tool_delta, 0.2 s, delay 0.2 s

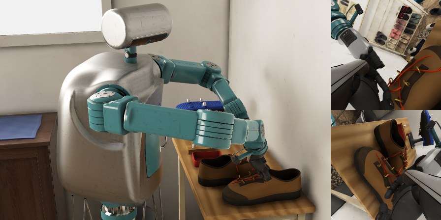R 314 702 1319, 48 86 -17, -9 24 97, 5, tips 18 33 107, 18 61 108, 6 43 74. L 316 708 1428, 41 91 -7, -10 12 99, 0, tips 17 -39 107, 19 -51 108, 7 -44 66. Base. Camera 817, -1 32 95, 100 2 0

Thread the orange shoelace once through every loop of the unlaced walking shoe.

R500500500500500500499t500499500i499500500m499500500 L505498509494512497500t501496498i501505497m500500499
